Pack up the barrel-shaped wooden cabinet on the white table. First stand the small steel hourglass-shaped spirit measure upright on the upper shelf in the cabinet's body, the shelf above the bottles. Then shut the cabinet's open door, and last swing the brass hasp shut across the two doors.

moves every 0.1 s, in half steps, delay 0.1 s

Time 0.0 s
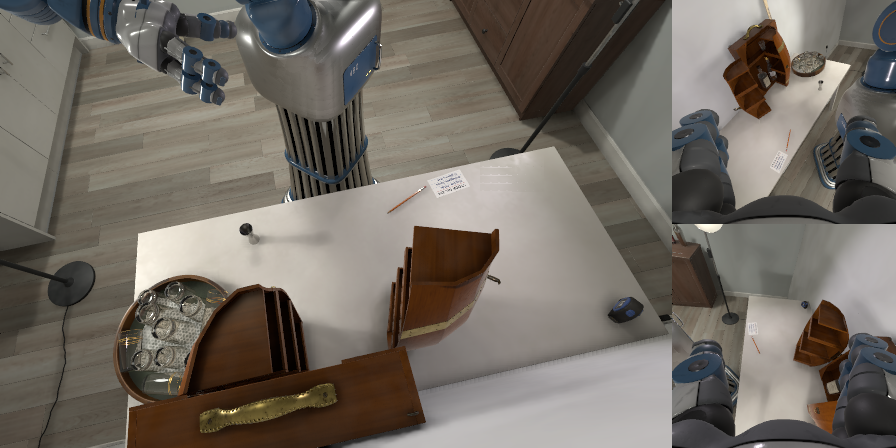C566 R454577354588547500507486401114t500428616i515570617m485570617e435516417 L565571447450550429425516564114t500572616i515429617m485429617e533518527

hold
R501504498501504503500t500505500i500494500m500494500
R502512494503508507500t500511500i500488500m500488500
R504522491507514512500t500511500i500489500m500489500
R507532486508522517500t500510499i500490499m500490499
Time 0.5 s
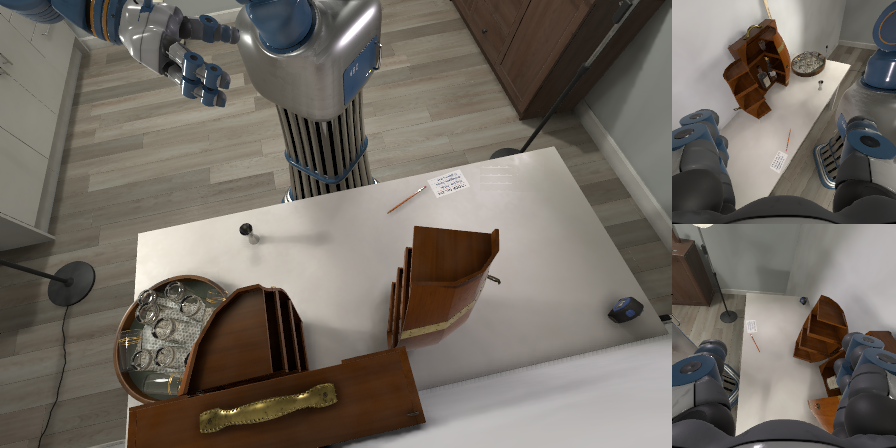C566 R454579353587550497503488401104t500435617i515562618m485562618e435516418 L565571447450550429425516564114t500572616i515429617m485429617e533518527

R509538484508526520500t500510499i500490499m500490499
R510540482508526520500t500511500i500489500m500489500
R508542481508528520500i500495500m500495500
R508544481509528523500t500507500i500494500m500494500
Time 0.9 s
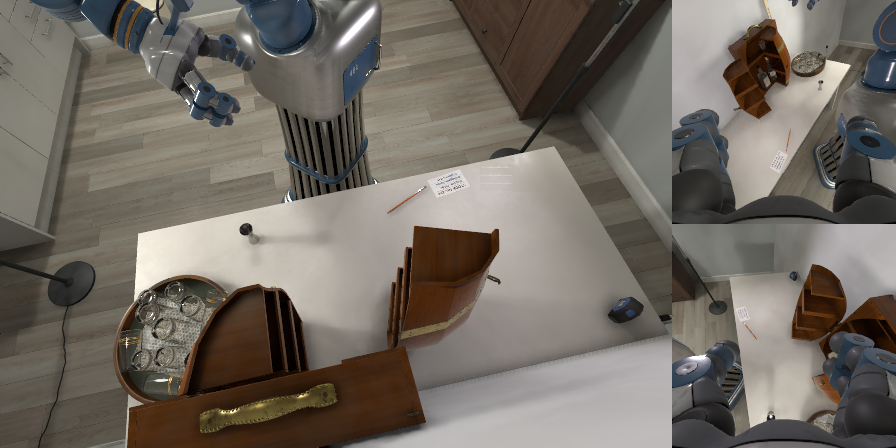C566 R456588350577562485486493401081t500447616i515551617m485551617e435515421 L565571447450550429425516564114t500572616i515429617m485429617e533518527

R510546482509528523500t500501500i500498500m500498500
R508546481507528522500t500502500i500498500m500498500
R507548483507528522500t500512498i500491499m500491499
R506552485505528521500t500502500i500497500m500497500
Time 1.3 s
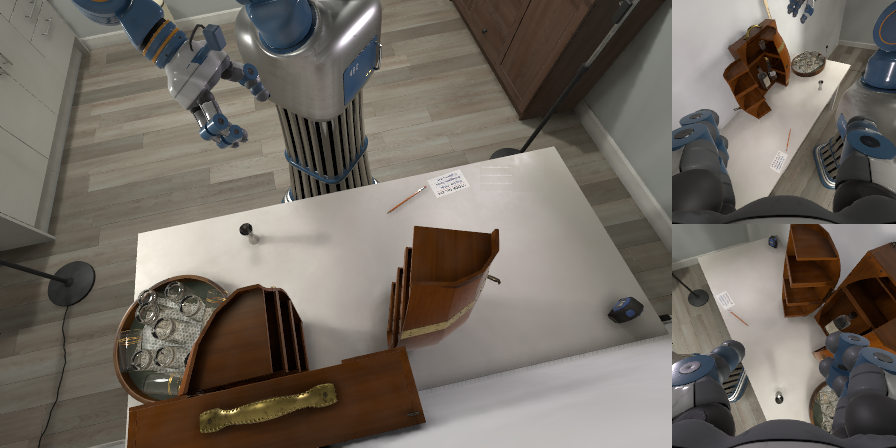C566 R458598346561575474466495406074t500451616i515548617m485548617e436514423 L565571447450550429425516564114t500572616i515429617m485429617e533518527

R505558486504530522500t500507500i500494500m500494500
R505562486504530522500t500497500i500502500m500502500
R502566487503530521500t500497500i500502500m500502500
R501572488501530520500
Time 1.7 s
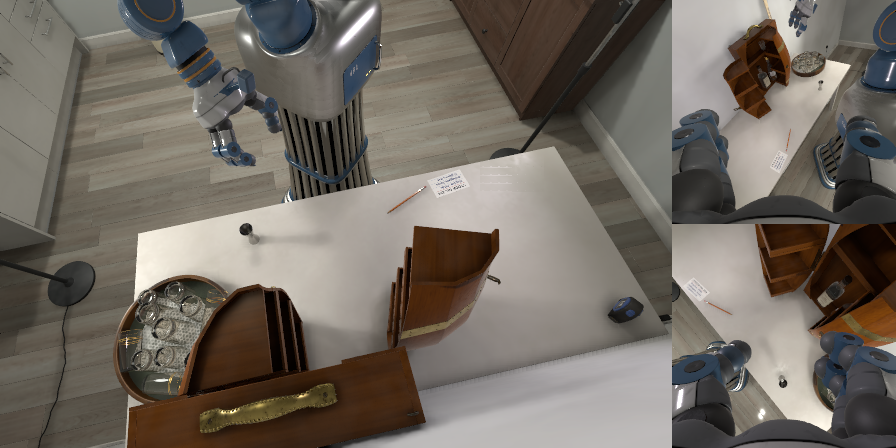C566 R460612342541585466447492416065t500456616i515544617m485544617e437515420 L565571447450550429425516564114t500572616i515429617m485429617e533518527

R498580492498530521500
R495588494496530519500
R494574498497524515500
R494546501497514508500
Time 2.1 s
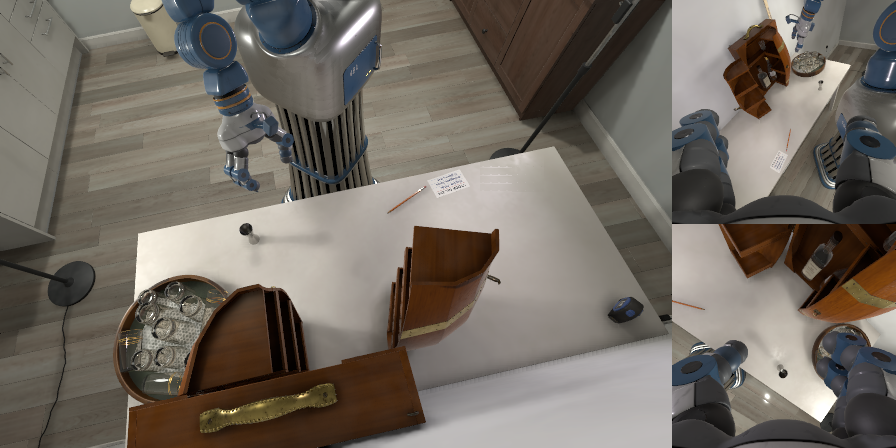C566 R459630341520589458431482430069t500454616i515545617m485545617e438518409 L565571447450550429425516564114t500572616i515429617m485429617e533518527

R496524502498508503500e487512479
R496518502494506501500e482512483
R493522503494506501500
R497522501497504501500
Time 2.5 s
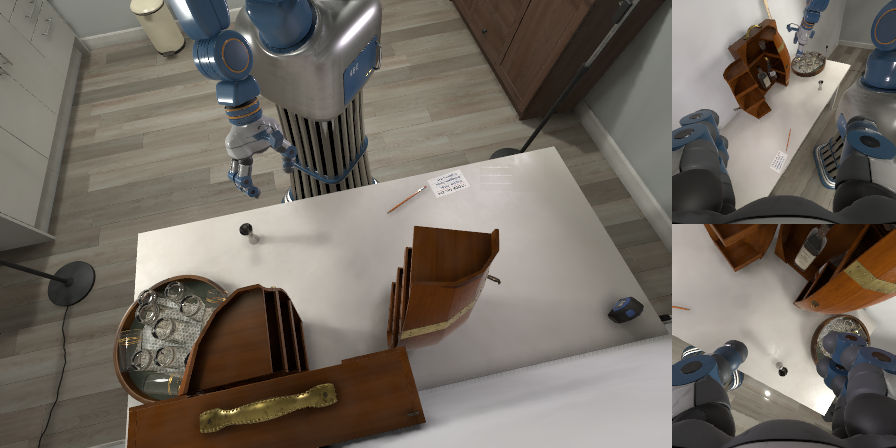C566 R458636341514588455427478435069t500453616i515545617m485545617e437521403 L565571448450550429425516564114t500572616i515429617m485429617e533517527

R500520500499504502500
R499520502499506502500
R498520503499506502500
R494526505496506502500
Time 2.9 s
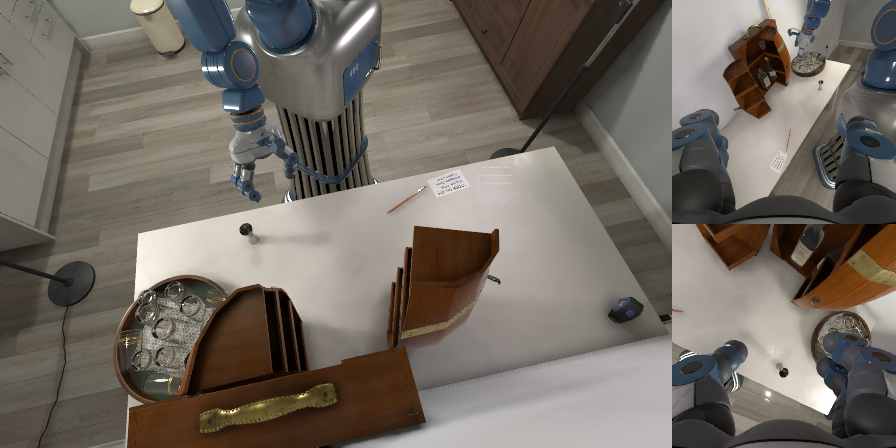C566 R458640341512588453425477438069t500453616i515545617m485545617e435524399 L565571447450550429425516564114t500572616i515429617m485429617e533517527

R486556510492512502500
R478586514488518499500
R475598519483518496500
R471598524480516491500
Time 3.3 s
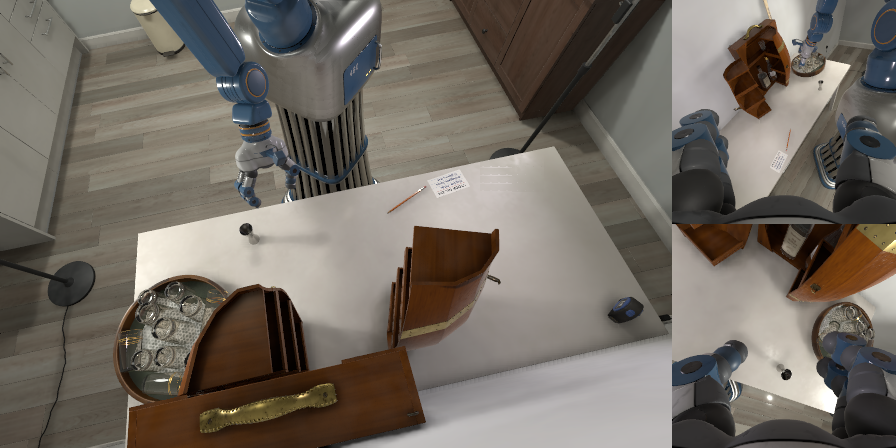C566 R455655344506584447419473447069t500453616i515545617m485545617e428534388 L565571448450550429425516564114t500572616i515429617m485429617e533517527

R467594531477516487500
R464590536477516484500e404652471
R461588536476516481500e403658497
R458588537476516481500e408658522
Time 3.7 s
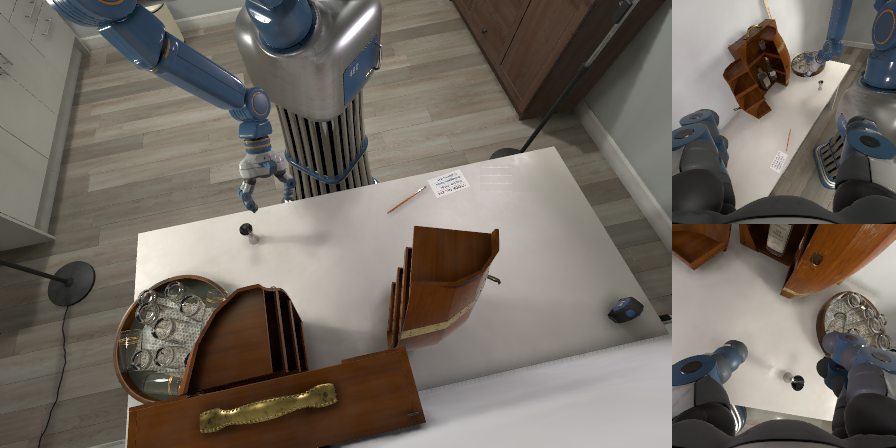C566 R448675350507574433411474462069t500453616i515545617m485545617e410564376 L565571447450550429425516564114t500572616i515429617m485429617e533518527

R458586537476516479500e422650539
R458584537476516479500e436640555 Le498500499
R458580537476516479500
R458576537475518480500
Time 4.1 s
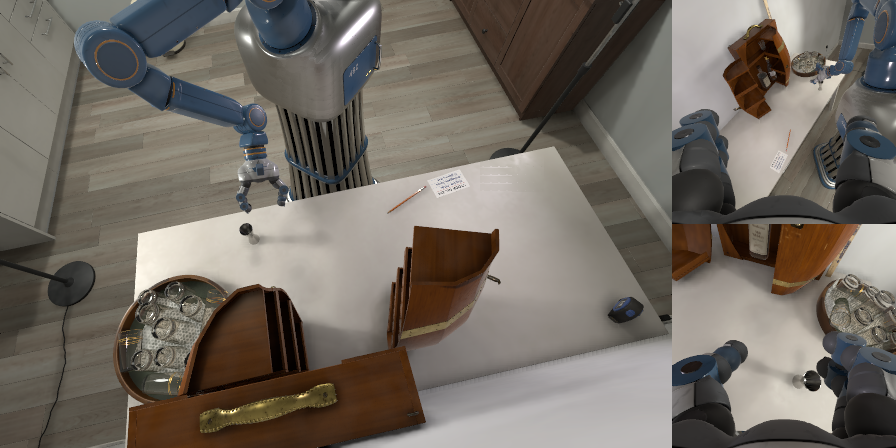C566 R438694358508559420404484478069t500453616i515545617m485545617e392596384 L565571447450550429425516564114t500572616i515429617m485429617e533518527

R456572536476520481500e486606553
R457570531478520483500e503596541
R455570527476522486500e513594538
R453572526475522488500e516596547
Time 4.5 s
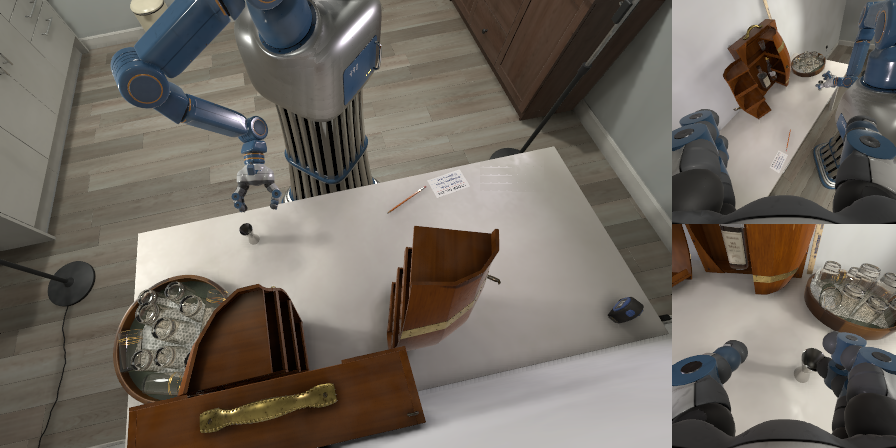C566 R428711365502542409400495495069t500453616i515545617m485545617e388620396 L565571447450550429425516564114t500572616i515429617m485429617e533517527

R454570522474516492500
R456566518476512496500
R465550512483508500500
R477534506489504502500
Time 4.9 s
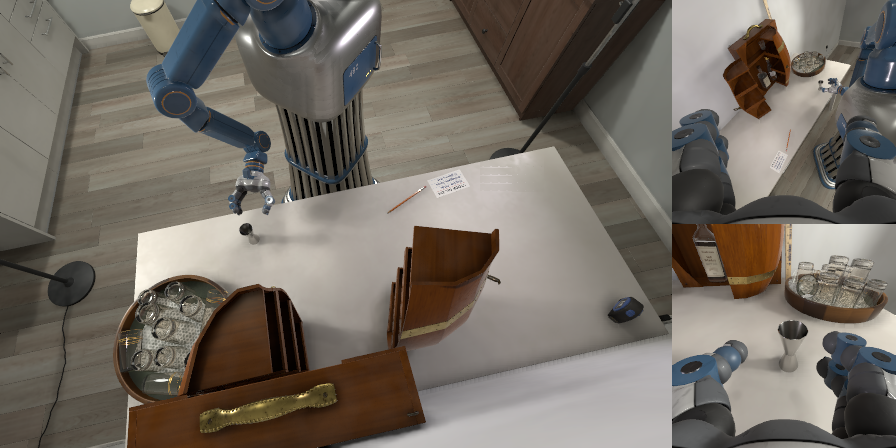C566 R419726370494525403400501507069t500453616i515545617m485545617e392640407 L565571448450550429425516564114t500572616i515429617m485429617e533518527

R488516504494502501500
R496504502
hold
hold
R497516483t500505500i500495500m500495500e516508487
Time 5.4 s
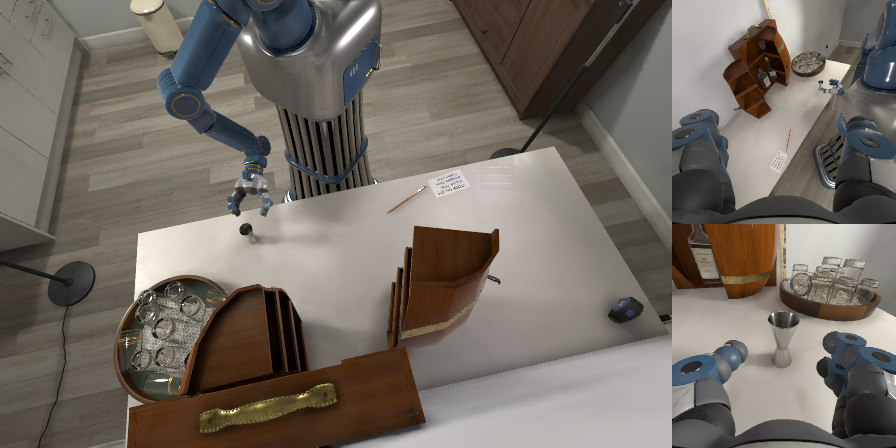C566 R416729371492521403400500508069t500453616i515545617m485545617e395646411 L565571447450550429425516564114t500572616i515429617m485429617e533518527

R495532465e532518474
R498538450t500505500i500495500m500495500e536524476
R497538444t500505500i500495500m500495500
R495528451t500505500i500495500m500495500
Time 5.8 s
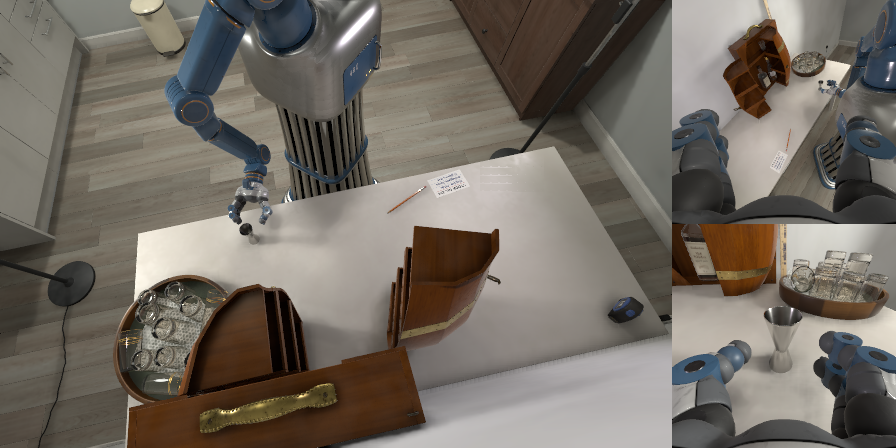C566 R416734364492521402400500508061t500457616i515541617m485541617e400649407 L565571447450550429425516564114t500572616i515429617m485429617e533517527

R496516463t500505500i500495500m500495500
R499508480t500505500i500495500m500495500
R499502494t500505500i500495500m500495500
Rt500505500i500495500m500495500
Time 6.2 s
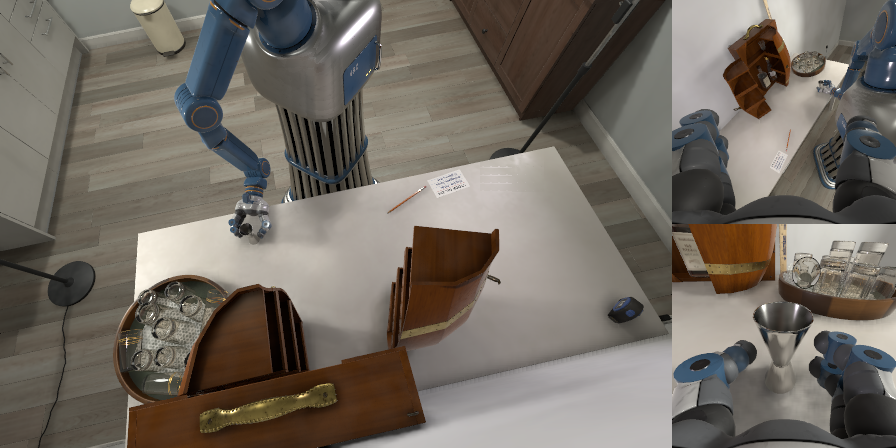C566 R415739356492521403400500508051t500463616i515536617m485536617e404652405 L565571447450550429425516564114t500572616i515429617m485429617e533517527

Rt500505500i500495500m500495500
Rt500505500i500495500m500495500
Rt500505500i500495500m500495500
Rt500505500i500495500m500495500
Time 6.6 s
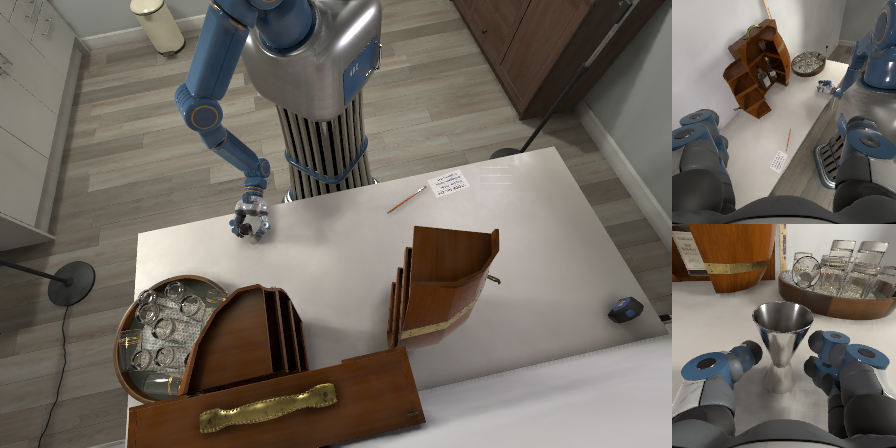C566 R415739356492521403400500508040t500468616i515531617m485531617e404651405 L565571447450550429425516564114t500572616i515429617m485429617e533517527

Rt500505500i500495500m500495500
Rt500505500i500495500m500495500
Rt500505500i500495500m500495500
Rt500505500i500495500m500495500
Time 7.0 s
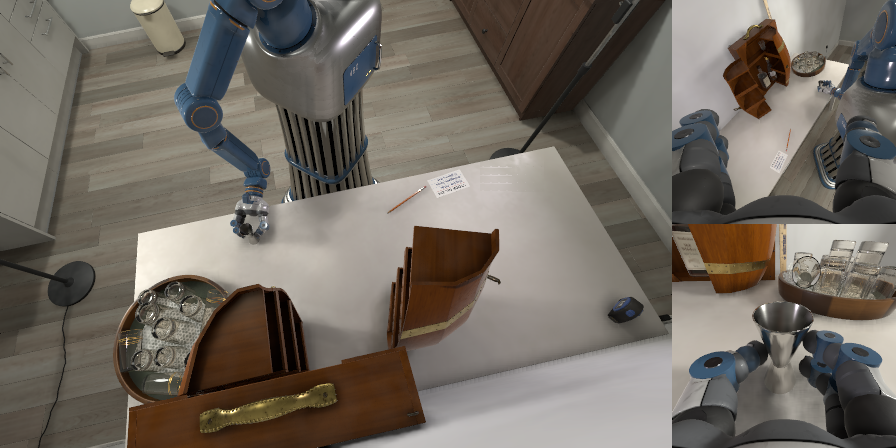C566 R415739356492521403400500508029t500474616i515526617m485526617e404651405 L565571447450550429425516564114t500572616i515429617m485429617e533517527

Rt500505500i500495500m500495500
Rt500505500i500494500m500495500
Rt500500499i500500499m500494500
Rt500499499i500500499m500494500
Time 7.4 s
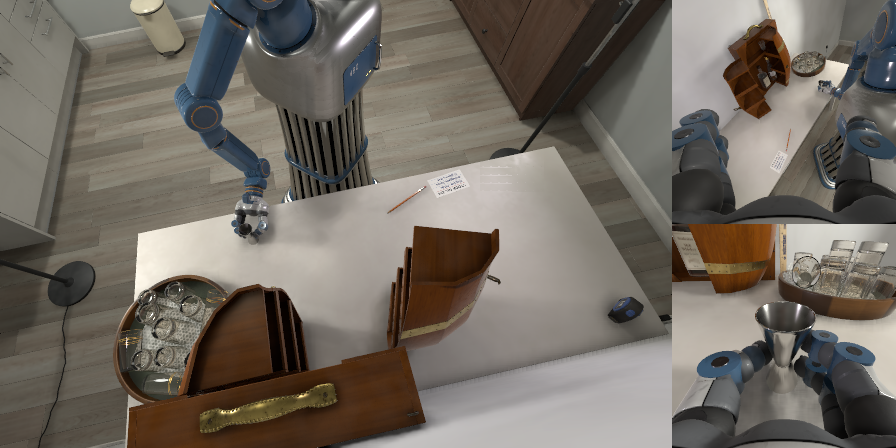C566 R415739356492521403400500508021t500478617i515522618m485521618e404651405 L565571447450550429425516564114t500572616i515429617m485429617e533517527

Rt500503499i500496499m500499499
Rt500507498i500494498m500499498
Rt500508497i500493498m500498498
Rm500497498
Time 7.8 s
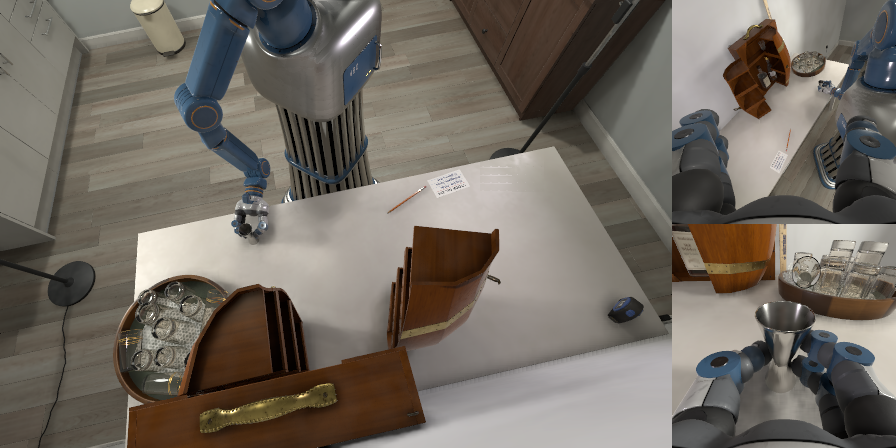C566 R415739356492521403400500508020t500478616i515522618m485519618e404651405 L565571447450550429425516564114t500572616i515429617m485429617e533517527

Rm500496498
R502498497i500493497
R511484488
R521468476
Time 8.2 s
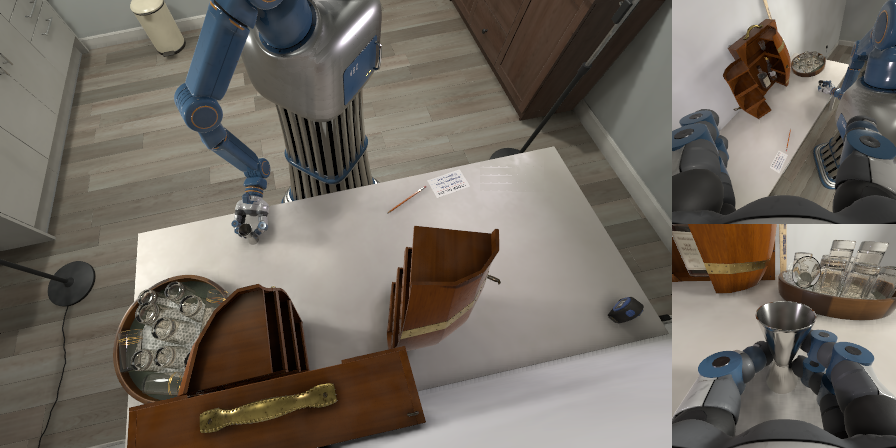C566 R415739355492521403400500508019t500479616i516522618m485519617e404651405 L565571447450550429425516564114t500572616i515429617m485429617e533517527

R535450463501498503500t500507497
R546438454m499496498
R555430448500498500500
R559428446500496500500
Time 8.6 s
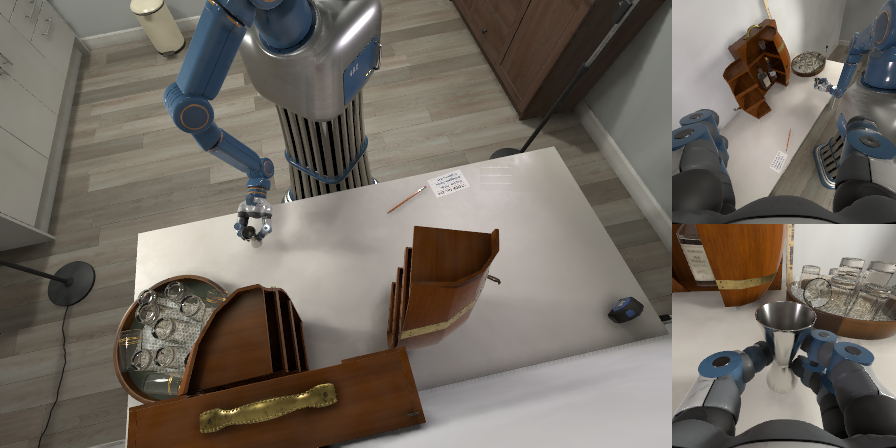C566 R422729348493521403400499507018t500479616i516522618m485519617e402644397 L565571447450550429425516564114t500572616i515429617m485429617e533517527

R561428447499496502500
R564430449497496501500
R565430450497496501500
R565430450
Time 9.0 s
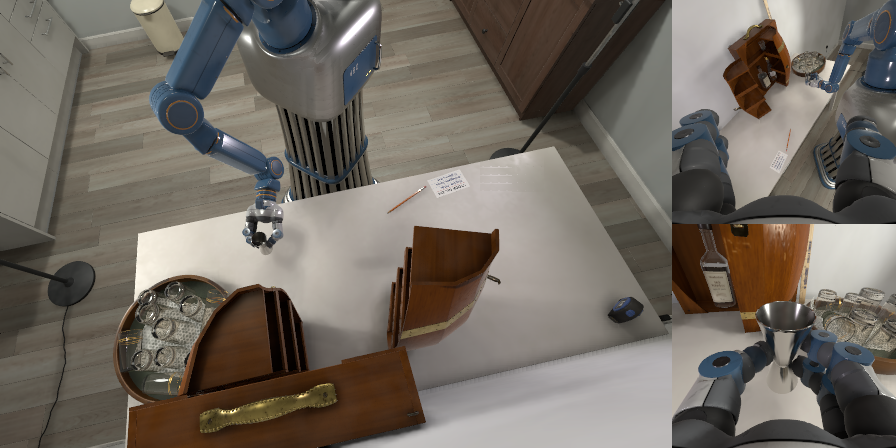C566 R436713336495521402400499505018t500479616i516522618m485519617e403633387 L565571447450550429425516564114t500572616i515429617m485429617e533517527

R567430451497498501500
R567432451497496501500
R567432451
R567432449497498501500
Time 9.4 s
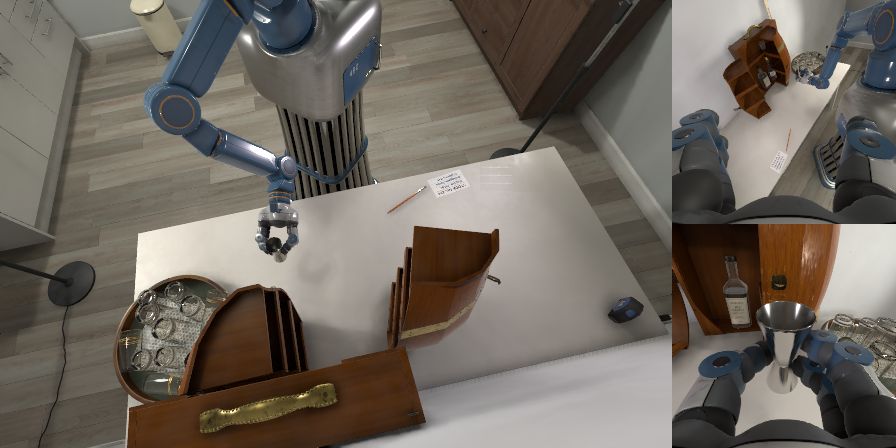C566 R451698325497520402400498502018t500479616i516522618m485519617e407624378 L565571447450550429425516564114t500572616i515429617m485429617e533517527

R567432449497496501500e526466469
R565434447e528464470
R563434444498494499500e526460472
R559432441497494501500
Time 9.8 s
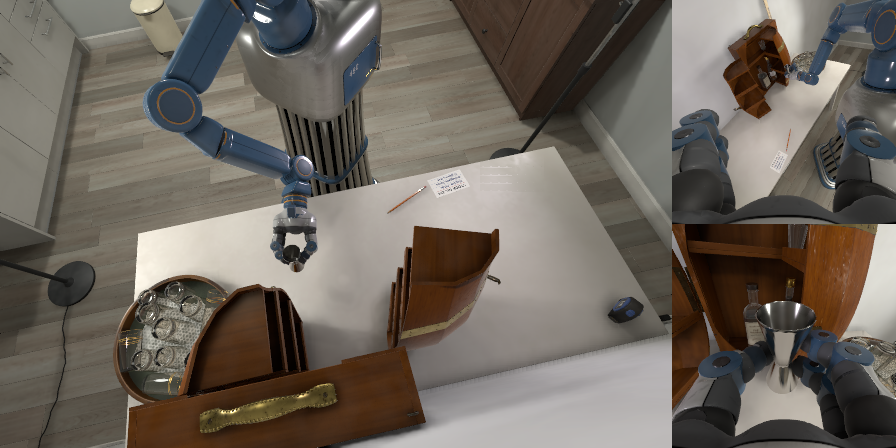C566 R465683314499518402400498500018t500479616i516522618m485519617e413616370 L565571447450550429425516564114t500572616i515429617m485429617e533518527

R553432437500492500500
R551432433500490500500
R541430429501490498500
R532432425503488499500
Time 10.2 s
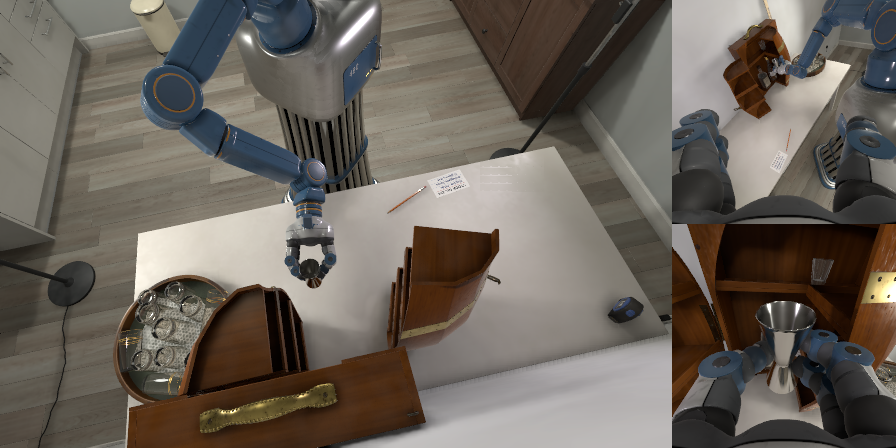C566 R478668300505518402400498494018t500479616i516522618m485519617e419606365 L565571447450550429425516564114t500572616i515429617m485429617e533517527

R521440427503486499500
R510448432504486498500
R502460448504490498500
R499472466501494498500
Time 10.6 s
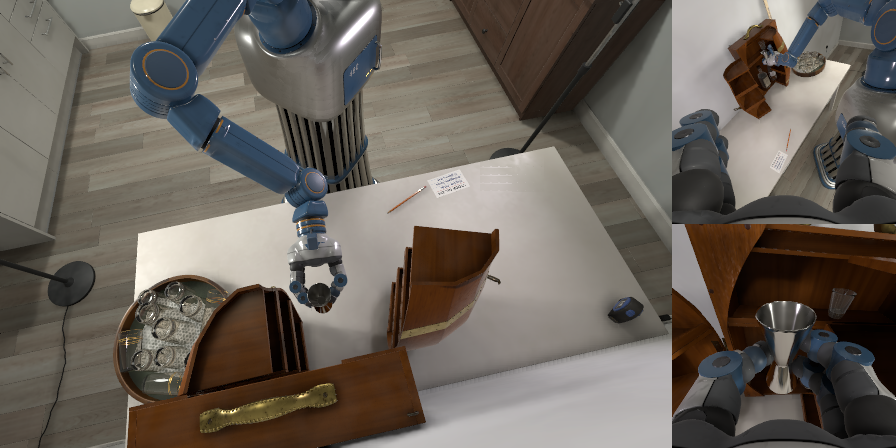C566 R483655284515520403401499485018t500479616i516522618m485519617e422594363 L565571447450550429425516564114t500572616i515429617m485429617e533517527

R500488483
hold
hold
hold
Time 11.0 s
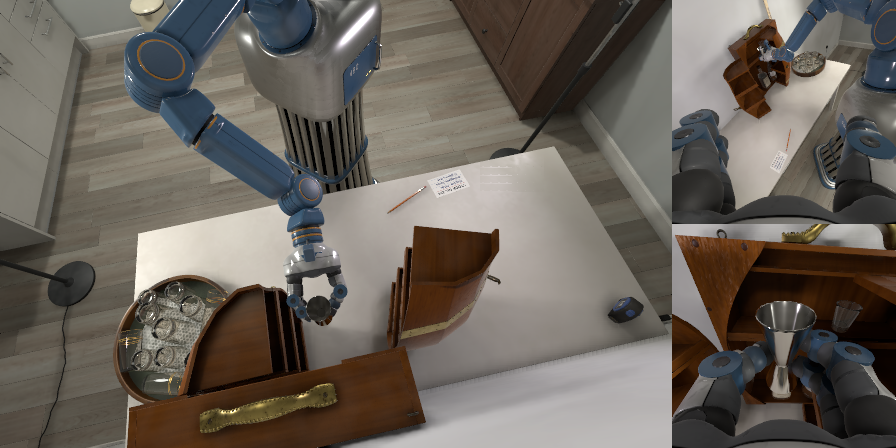C566 R483651279517520404402500482018t500479616i516522618m485519617e422592363 L565571447450550429425516564114t500572616i515429617m485429617e533517527

hold
hold
R497498501
hold
R499498502
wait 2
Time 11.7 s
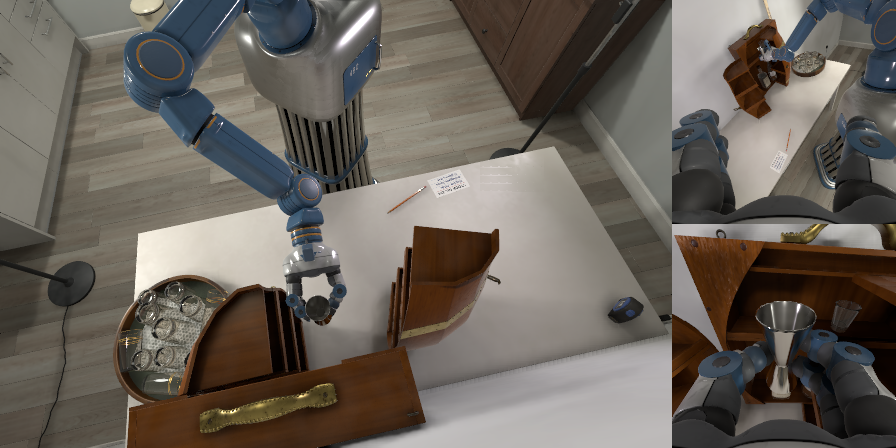C566 R483651279517520404402500482018t500479616i516522618m485519617e422592363 L565571447450550429425516564114t500572616i515429617m485429617e533517527

R502500482
R507500461
R511500445
R512500436502500501500
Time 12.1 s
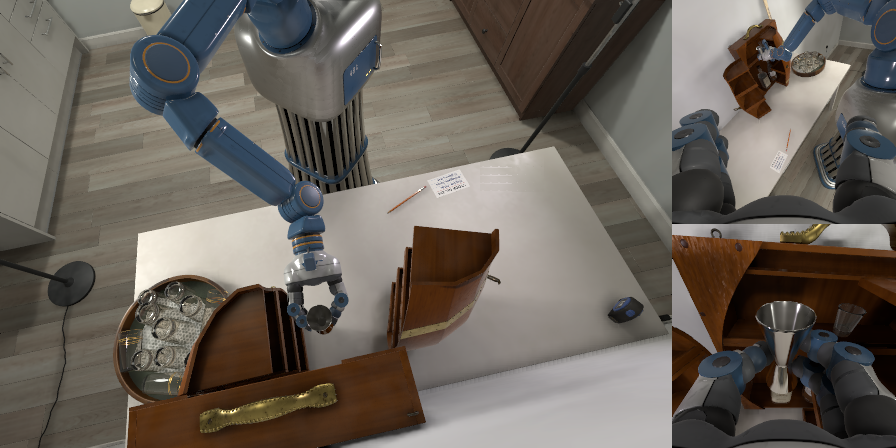C566 R484651273517520404402500482018t500479616i516522618m485519617e424593362 L565571447450550429425516564114t500572616i515429617m485429617e533517527

R512500436
R511498437
R511498437
R512498440
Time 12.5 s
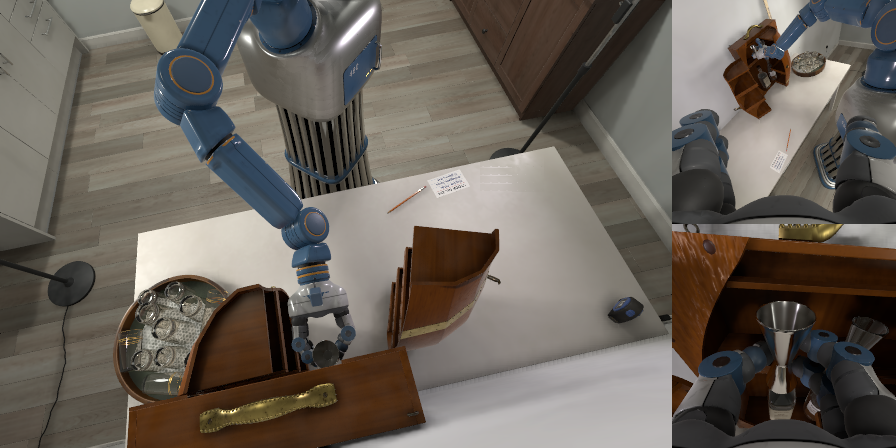C566 R487651259517521404402499482018t500479616i516522618m485519617e432597359 L565571447450550429425516564114t500572616i515429617m485429617e533517527

R511502442
R510506446
R508514464
R503522485
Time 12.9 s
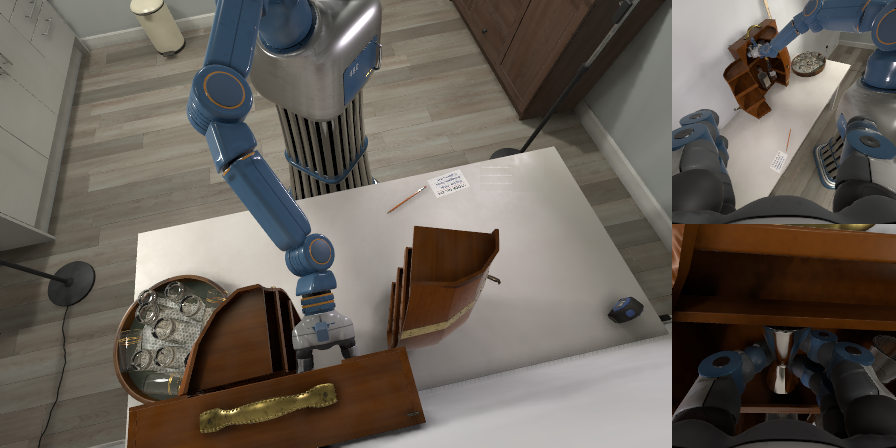C566 R489652246517521404402499482018t500479616i516522618m485519617e443604358 L565571447450550429425516564114t500572616i515429617m485429617e533517527

R501524496
R498522499
hold
R499504502
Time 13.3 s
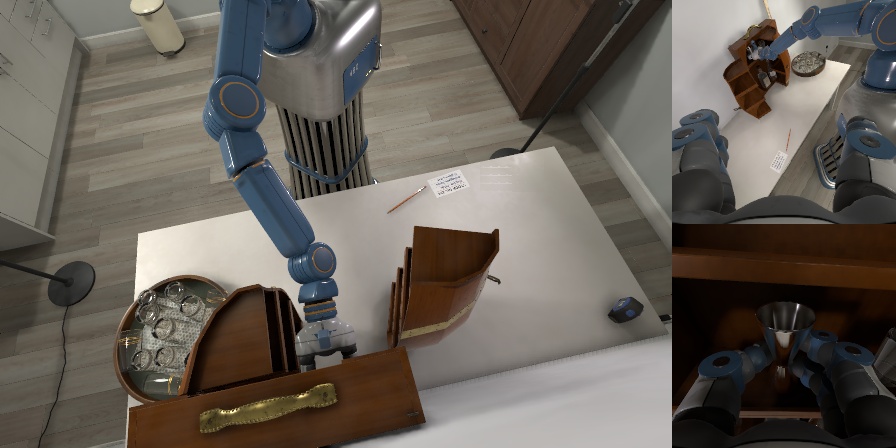C566 R489657245517521404402500482018t500480616i516522618m485519617e448610358 L565571447450550429425516564114t500572616i515429617m485429617e533517527

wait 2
Rt500505498i499494498m499497499
Rt500502499i500498499m500499499
Rt500499500i500501500m500501500
R500500500i500501500m500501500
Rt500498500i500502500m500502500
Rt500497500i500502500m500503500
Rt500493500i500505500m499506500
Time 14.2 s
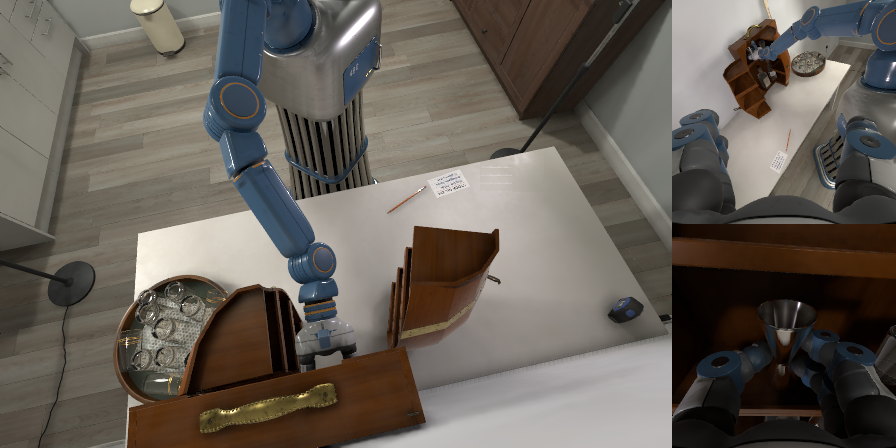C566 R489658245517521404402499482021t500478616i516524618m485520617e448610358 L565571447450550429425516564114t500572616i515429617m485429617e533517527

Rt500489500i500510499m499511500
Rt500487500i500511499m500513500
Rm500511500
hold
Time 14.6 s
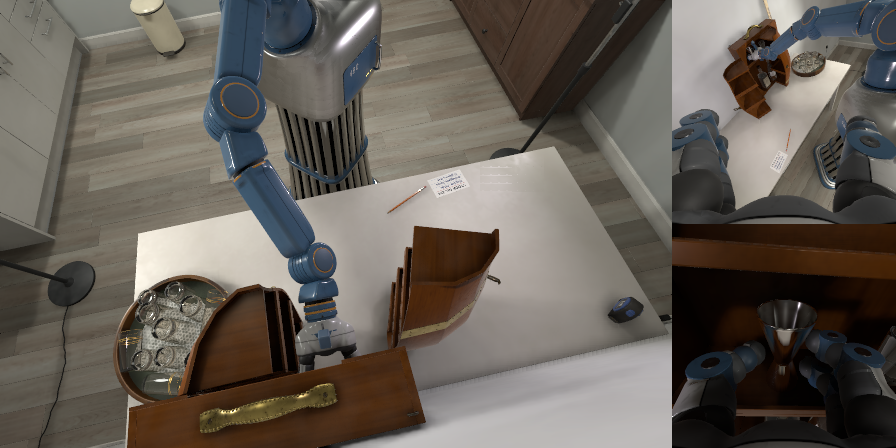C566 R489658245517521404402499482039t500468616i516531618m485529617e448610358 L565571447450550429425516564114t500572616i515429617m485429617e533517527

Ri499502500
hold
hold
R499498502
R498494511
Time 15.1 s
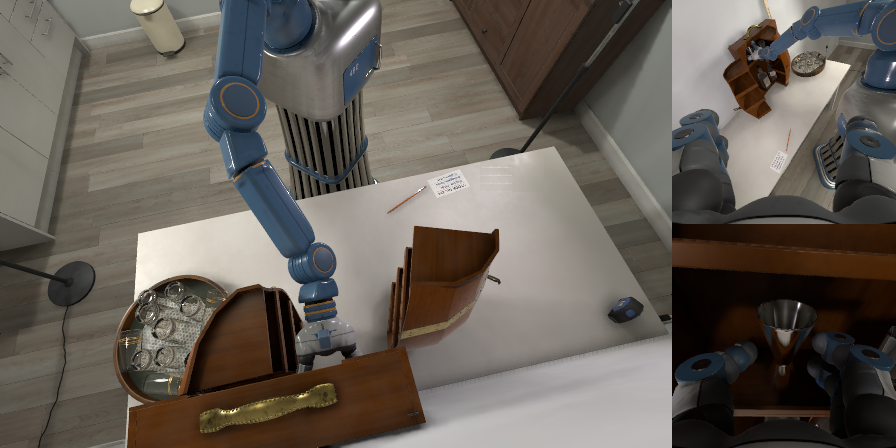C566 R489658245517521404402499482050t500463616i515535618m485536617e448610358 L565571447450550429425516564114t500572616i515429617m485429617e533517527

R495490521
R492492536e453478504
R492492548e448476506
R489494555
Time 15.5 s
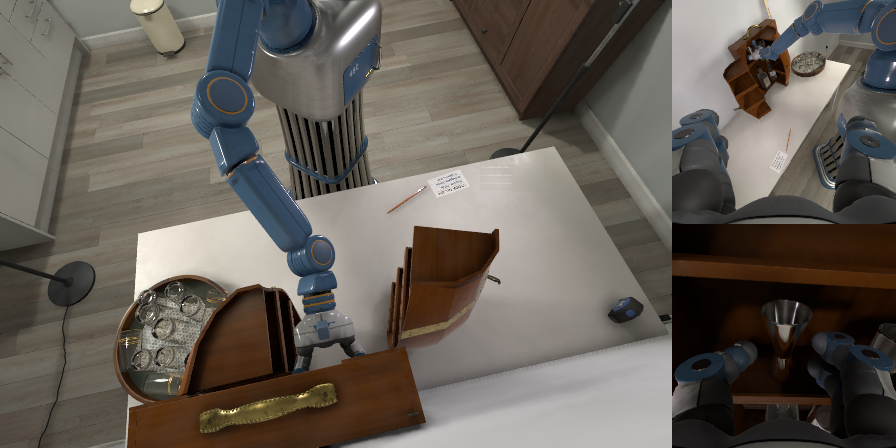C566 R488656250517521404402499482050t500463616i515535618m485536617e442606358 L565571447450550429425516564114t500572616i515429617m485429617e533517527

R489496563
R488498571
R486498577501500498500
R484498584503500499500
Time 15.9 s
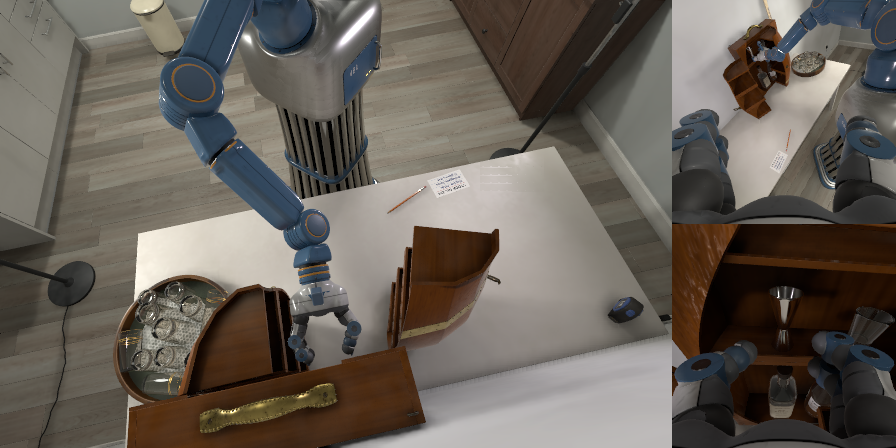C566 R486655264517521404402499482050t500463616i515535618m485536617e430600360 L565571447450550429425516564114t500572616i515429617m485429617e533517527

R484498591
R485498596503500499500
R489500597503502499500
R499500597504504501500
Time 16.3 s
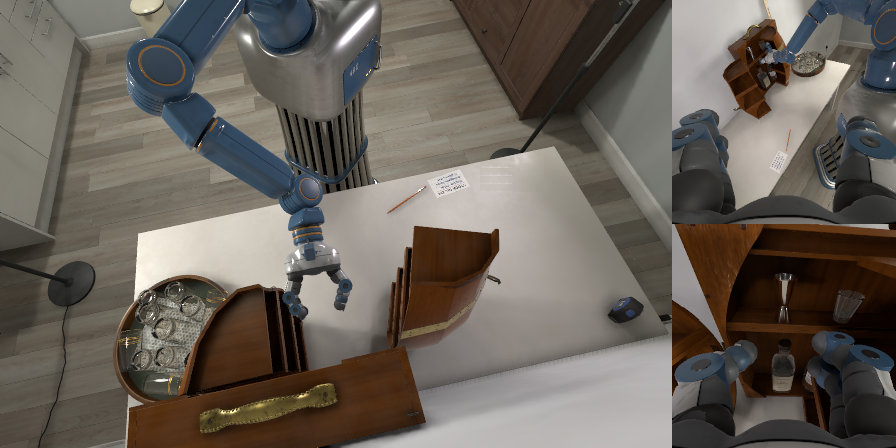C566 R482655284517523404402500482050t500463616i515535618m485536617e420593364 L565571447450550429425516564114t500572616i515429617m485429617e533517527

R512500596506508502500
R526498593507512500500e511510495 Le498500499
R539498588507516500500e525526485
R545500577507518500500e540528481
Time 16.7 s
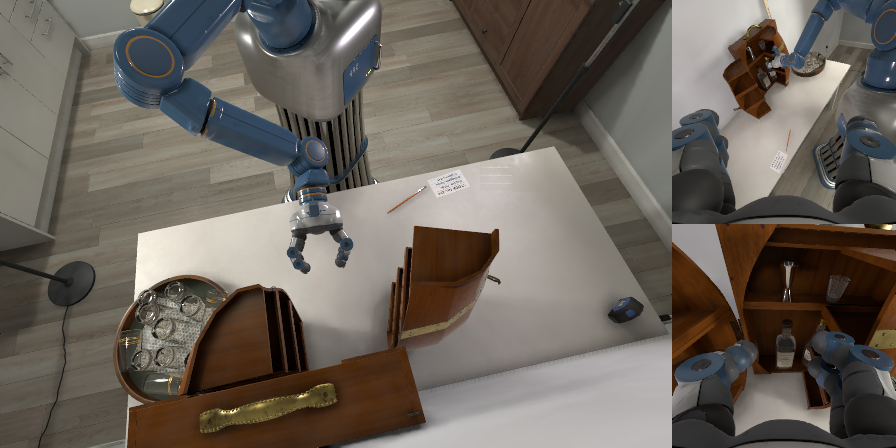C566 R485655305512527404401500488050t500463616i515535618m485536617e418592364 L565571447450550429425516564114t500572616i515429617m485429617e533517527

R541500564507516500500e547526481
R533500547504512501500e539524485
R522500532503508502500e528518490
R510500517
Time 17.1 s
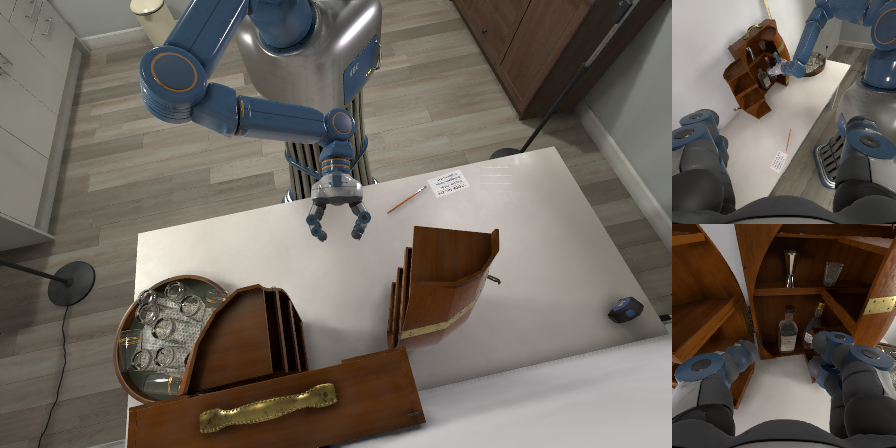C566 R493654319501532405400500499050t500463616i515535618m485536617e427597361 L565571447450550429425516564114t500572616i515429617m485429617e533517527

R504500505
hold
hold
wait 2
R500498500
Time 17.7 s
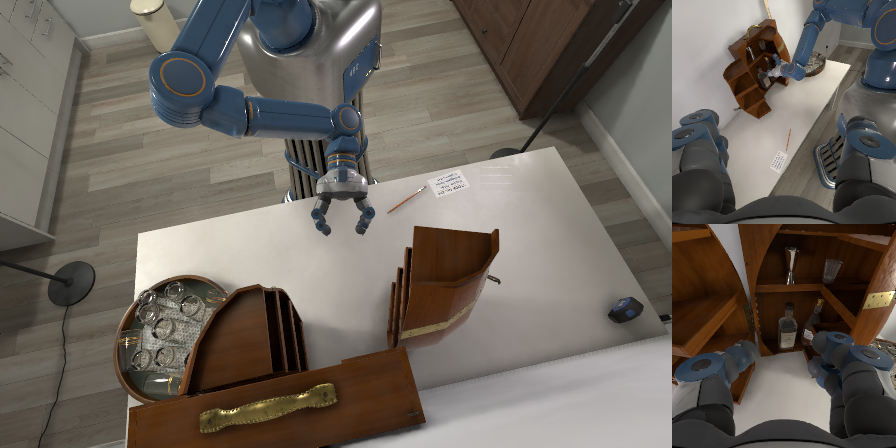C566 R494655321499533405400499501050t500463616i515535618m485536617e429599360 L565571447450550429425516564114t500572616i515429617m485429617e533517527

R501498498
hold
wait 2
R521500505501498498500
R545502509501494498500
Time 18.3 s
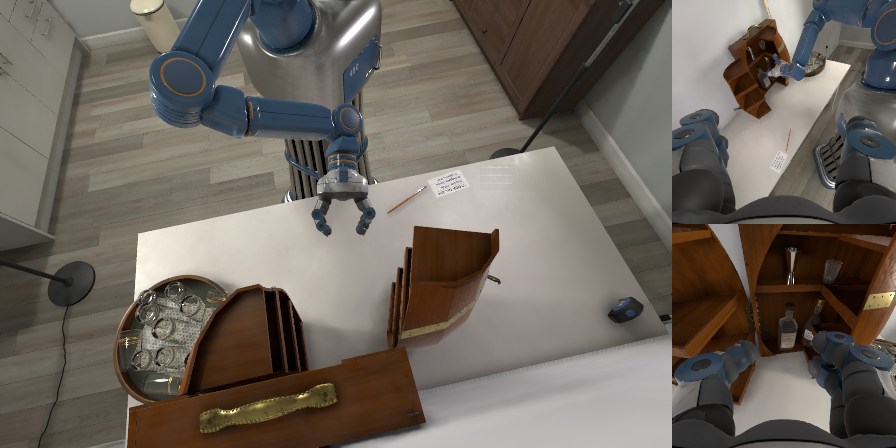C566 R495655321499533405400499501050t500463616i515535618m485536617e429599360 L565571447450550429425516564114t500572616i515429617m485429617e533517527

R570504514500490500500
R589504519500488500500
R600504520502486501500
R605504521502484501500e572524494
